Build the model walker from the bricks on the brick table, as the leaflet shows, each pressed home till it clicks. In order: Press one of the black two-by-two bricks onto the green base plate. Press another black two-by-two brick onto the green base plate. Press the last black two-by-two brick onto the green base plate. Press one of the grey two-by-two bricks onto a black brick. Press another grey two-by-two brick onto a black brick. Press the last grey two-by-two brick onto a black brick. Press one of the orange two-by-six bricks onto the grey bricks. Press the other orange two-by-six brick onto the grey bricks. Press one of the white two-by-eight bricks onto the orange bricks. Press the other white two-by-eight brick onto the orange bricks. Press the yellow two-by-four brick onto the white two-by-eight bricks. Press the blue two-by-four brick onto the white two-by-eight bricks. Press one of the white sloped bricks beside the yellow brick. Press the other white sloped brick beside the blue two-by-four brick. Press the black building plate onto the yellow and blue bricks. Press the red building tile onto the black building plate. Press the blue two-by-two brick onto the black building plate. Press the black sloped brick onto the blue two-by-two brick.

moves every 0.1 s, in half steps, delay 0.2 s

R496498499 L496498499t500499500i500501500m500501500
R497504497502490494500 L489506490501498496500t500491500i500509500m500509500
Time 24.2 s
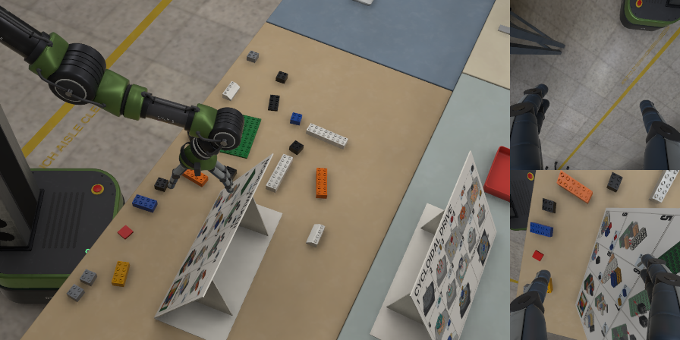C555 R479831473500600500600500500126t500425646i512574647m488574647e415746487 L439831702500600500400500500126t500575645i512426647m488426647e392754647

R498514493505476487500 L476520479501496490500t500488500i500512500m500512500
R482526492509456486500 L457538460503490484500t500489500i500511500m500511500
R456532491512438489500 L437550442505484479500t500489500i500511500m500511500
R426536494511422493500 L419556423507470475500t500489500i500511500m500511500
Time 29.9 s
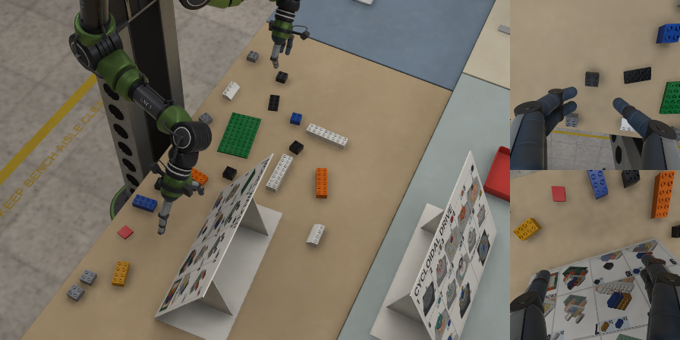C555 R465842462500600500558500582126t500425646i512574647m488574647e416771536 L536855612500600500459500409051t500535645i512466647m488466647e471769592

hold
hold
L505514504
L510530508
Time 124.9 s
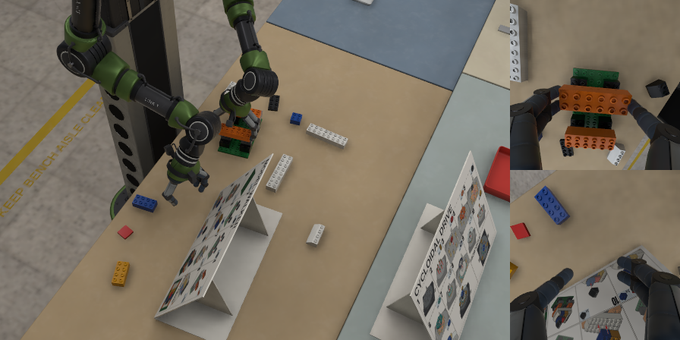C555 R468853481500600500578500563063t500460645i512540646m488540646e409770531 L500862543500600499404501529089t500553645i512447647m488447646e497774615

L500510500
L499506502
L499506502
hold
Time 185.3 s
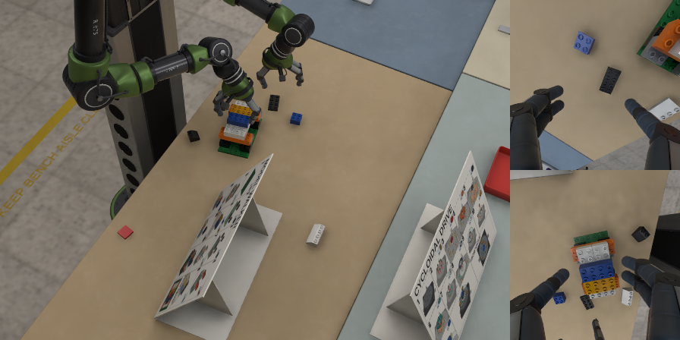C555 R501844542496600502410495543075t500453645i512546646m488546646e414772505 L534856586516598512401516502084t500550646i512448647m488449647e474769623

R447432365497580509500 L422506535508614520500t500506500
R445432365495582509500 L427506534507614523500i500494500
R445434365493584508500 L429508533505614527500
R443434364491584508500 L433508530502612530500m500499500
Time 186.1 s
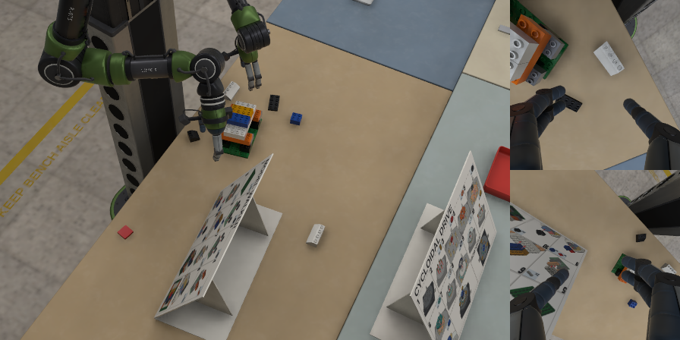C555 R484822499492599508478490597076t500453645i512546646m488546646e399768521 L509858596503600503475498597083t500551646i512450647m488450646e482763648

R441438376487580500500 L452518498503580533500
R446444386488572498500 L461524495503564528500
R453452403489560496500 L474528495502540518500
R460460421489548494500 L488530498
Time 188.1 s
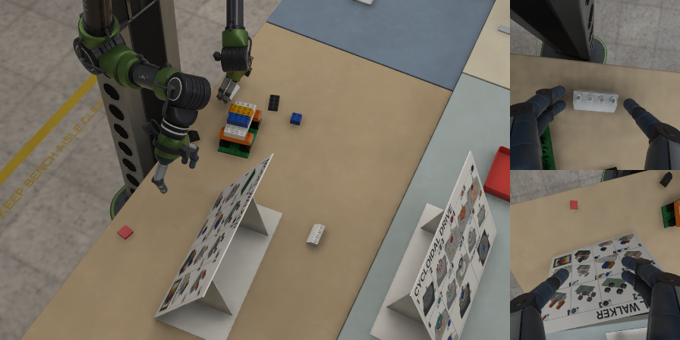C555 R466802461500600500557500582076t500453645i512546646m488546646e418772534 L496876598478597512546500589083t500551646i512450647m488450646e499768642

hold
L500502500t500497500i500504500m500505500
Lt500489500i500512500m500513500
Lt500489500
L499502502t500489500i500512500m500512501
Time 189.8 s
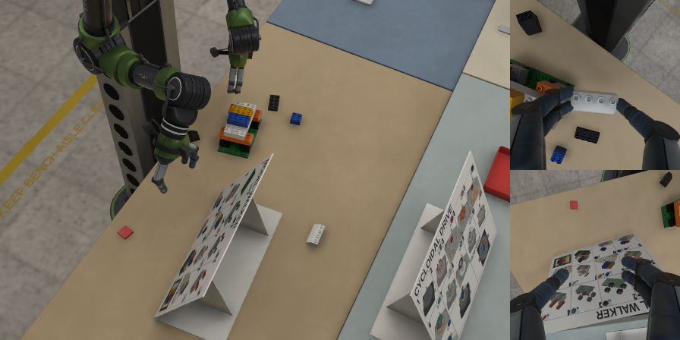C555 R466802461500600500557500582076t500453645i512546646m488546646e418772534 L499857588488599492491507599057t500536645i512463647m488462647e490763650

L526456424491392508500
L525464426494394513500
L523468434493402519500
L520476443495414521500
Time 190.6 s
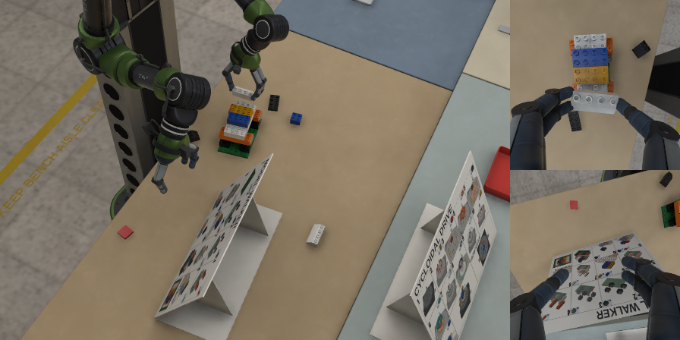C555 R466802461500600500557500582076t500453645i512546646m488546646e418772534 L506845567495597477408504538057t500536645i512463647m488462647e475765639

hold
hold
L500504500
hold
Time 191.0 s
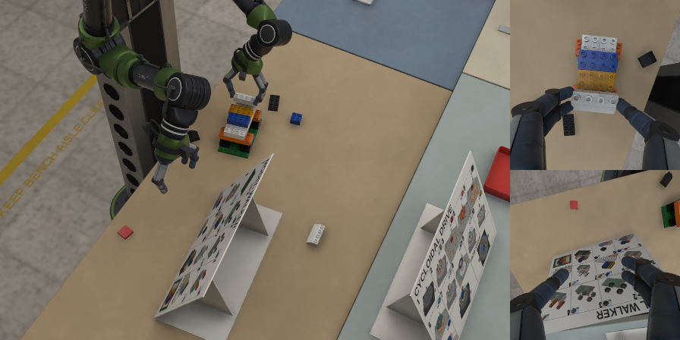C555 R466802461500600500557500582076t500453645i512546646m488546646e418772534 L507849565494597476404501529057t500536645i512463647m488462647e475767636

hold
hold
L499508504501498498500
L499516504
L499526504501498496500
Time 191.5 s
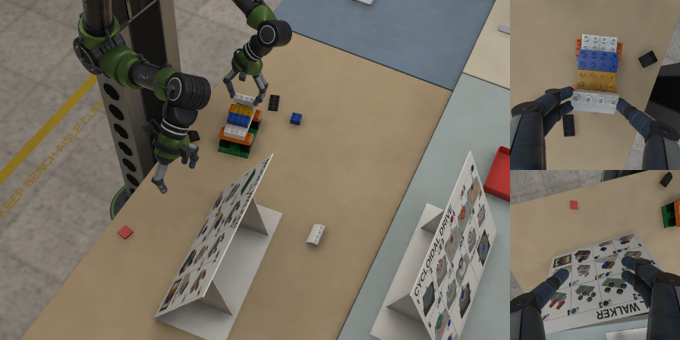C555 R466802461500600500557500582076t500453645i512546646m488546646e418772534 L507849565494597476404501529057t500536645i512463647m488462647e475767636

L499530502501498498500
L498526499
L499518497
L499512497
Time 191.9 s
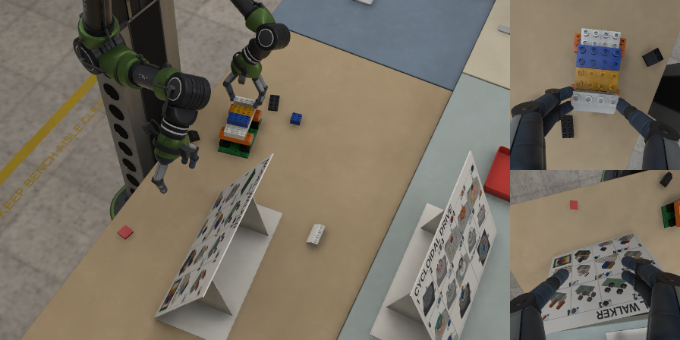C555 R466802461500600500557500582076t500453645i512546646m488546646e418772534 L507853565496597476404503528057t500536645i512463647m488462647e476767636

L500510500
L499512502
L499516502
L499520502
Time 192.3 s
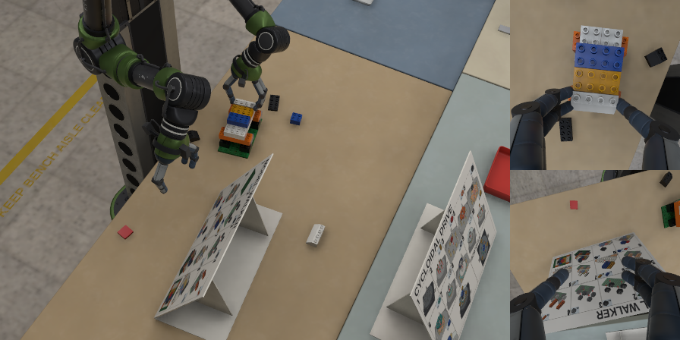C555 R466802461500600500557500582076t500453645i512546646m488546646e418772534 L507855565496597476404503528057t500536645i512463647m488462647e477767635

L499524502
L499528502
L499526502
L499526502
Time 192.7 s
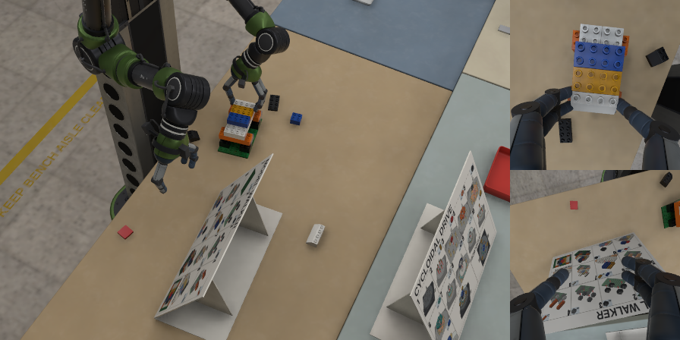C555 R466802461500600500557500582076t500453645i512546646m488546646e418772534 L507857565496597476404503528056t500536644i512462646m488462646e477767635

L499524502
L499514502
L499504502
L499502502
L499502502
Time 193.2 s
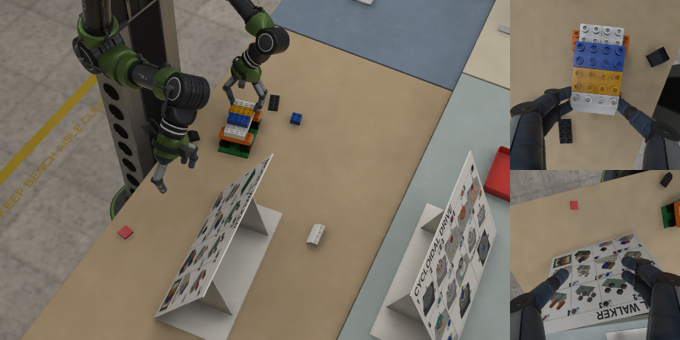C555 R466802461500600500557500582076t500453645i512546646m488546646e418772534 L507857565496597476404503528056t500536644i512463646m488462646e477767635

hold
hold
hold
L499502502t500482496i500515498m500515498
L499500502t500501500i500501500m500501500
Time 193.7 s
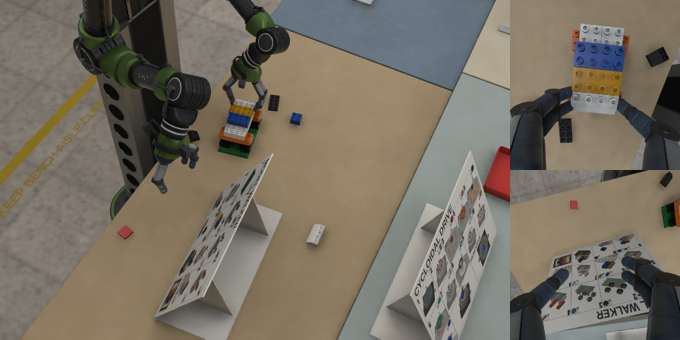C555 R466802461500600500557500582076t500453645i512546646m488546646e418772534 L507856565496597476404503528056t500536644i512463646m488462646e477767635

L499498502t500501500i500499500m500499500
L499494502t500502500i500498500m500498500
L499474502t500503500i500497500m500497500
L501452496502498501500t500508500i500492500m500492500
L517438474508480503500t500513501i500490500m500490500
L536436445515460505500t500509501
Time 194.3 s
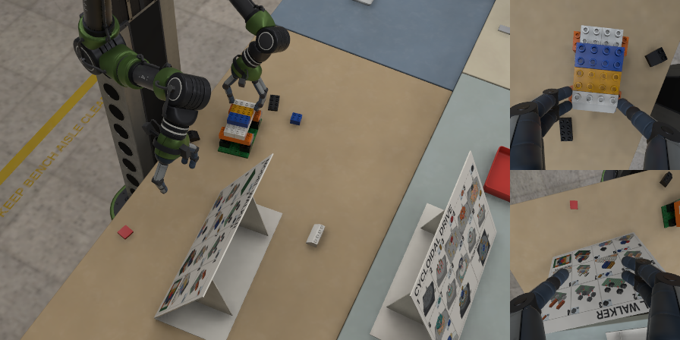C555 R466802461500600500557500582076t500453645i512546646m488546646e418772534 L507854565496597476404503527064t500541644i512459646m488459647e477767635

L560438413520438509500m500496500
L573440392522426510500
L582442380521420512500
L583444374519418513500
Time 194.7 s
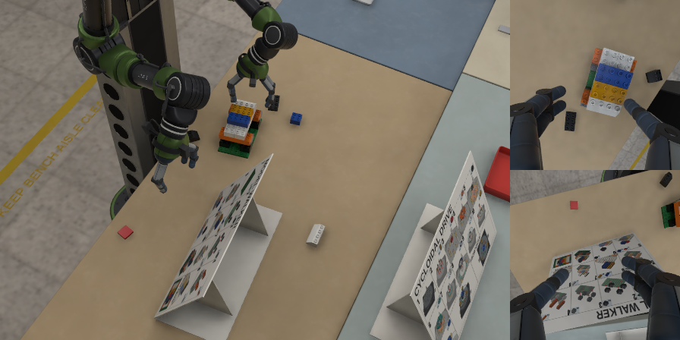C555 R466802461500600500557500582076t500453645i512546646m488546646e418772534 L513844556498599484400498505083t500551645i512450646m488450647e480769632

L584446372514418513500
L582446372510418514500
L580446371507422515500
L578448370506426515500
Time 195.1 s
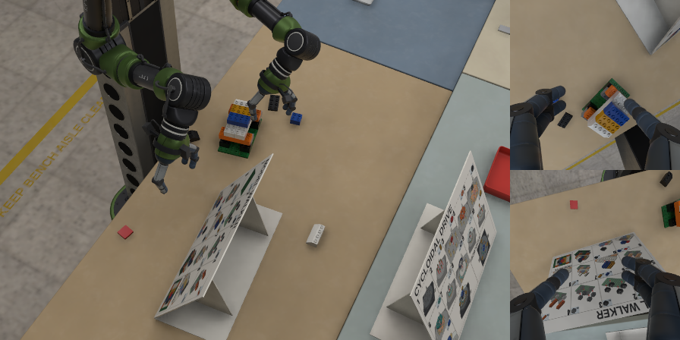C555 R466802461500600500557500582076t500453645i512546646m488546646e418772534 L527835536496600493409494460083t500551645i512450646m488450647e491774617

L575448367502432511500
L570450365501440509500
L562450363500452500500
L555450360499462489500
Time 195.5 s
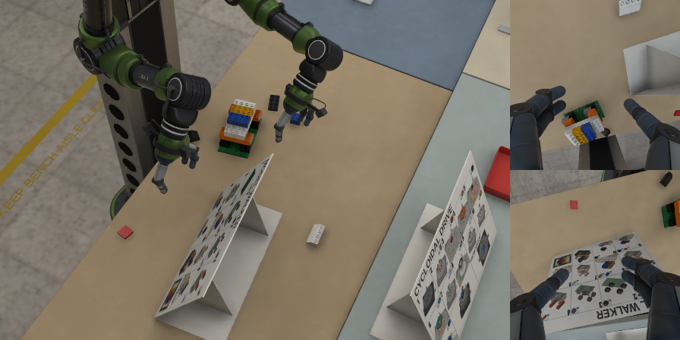C555 R466802461500600500557500582076t500453645i512546646m488546646e418772534 L540827514491599494433489426083t500551645i512450646m488450647e503775601

L545452357499472478500
L539454357497478472500
L532458363496484469500
L527464374494486468500
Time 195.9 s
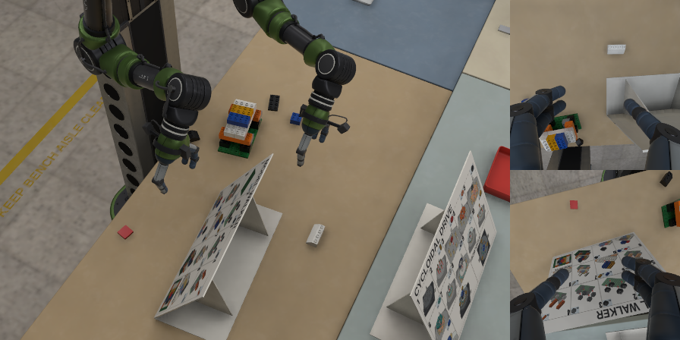C555 R466802461500600500557500582076t500453645i512546646m488546646e418772534 L550820491497600493450493414083t500551645i512450646m488450647e513771586

L520470393493490470500
L515474414494492475500
L511480438495496479500
L509484456494498485500
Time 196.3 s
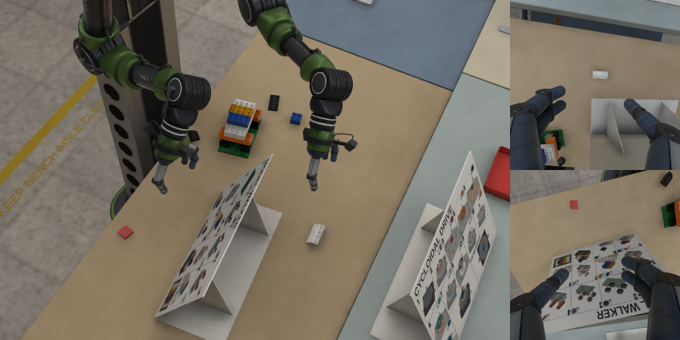C555 R466802461500600500557500582076t500453645i512546646m488546646e418772534 L554814471514599492457499410083t500551645i512450646m488450647e517766571

L504490476
L501494490498500495500
hold
hold
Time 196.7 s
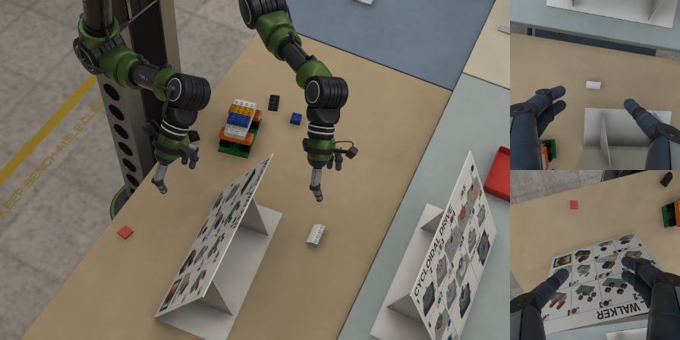C555 R466802461500600500557500582076t500453645i512546646m488546646e418772534 L556812463522597490458500409083t500551645i512450646m488450647e518763565

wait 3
L501500504
L500500506
hold
L501498504
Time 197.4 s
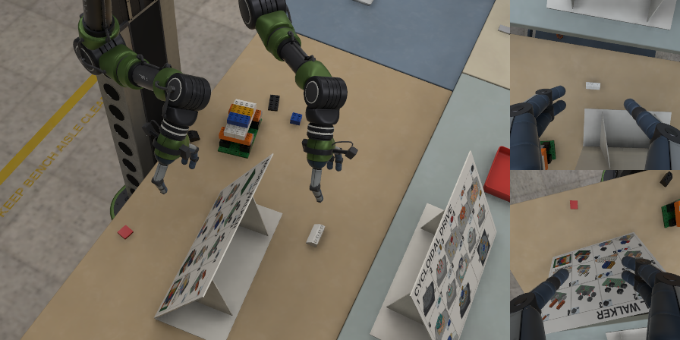C555 R466802461500600500557500582076t500453645i512546646m488546646e418772534 L556812463523597490458500409083t500551645i512450646m488450647e517763564

hold
hold
R499504502 L499502502
R499516502e501516498 L499514502e500516500
R499532504e501534498 L499532504e500534500
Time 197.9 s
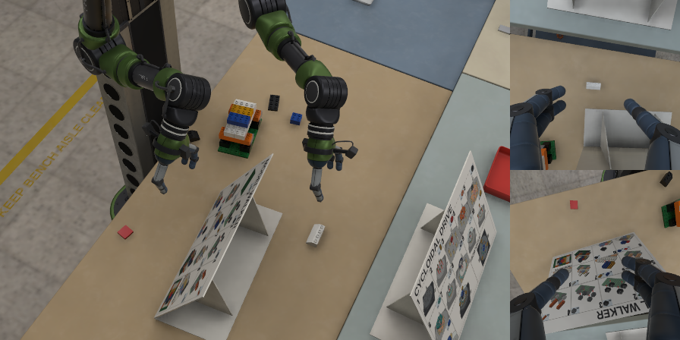C555 R466802461500600500557500582076t500453645i512546646m488546646e418772534 L556812463523597490458500409083t500551645i512450646m488450647e517763565

R499550504e501550498 L499552504e500550500
R499564502e500556500 L499564504e500556500
R499566502e500556500 L499564502e501556498
R499562502e500556500 L499560502e501556498
